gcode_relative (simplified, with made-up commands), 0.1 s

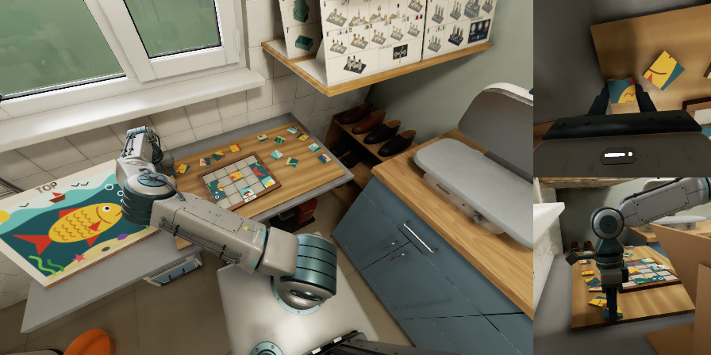R 632 353 868, 0 0 -100, 6 -100 0, 47. Camera -6 124 1538, 57 -21 -79, -35 -94 0

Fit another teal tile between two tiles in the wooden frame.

G91 G1 X0.0 Y0.0 Z7.0 A0.0 B0.0 C0.0 S40.9
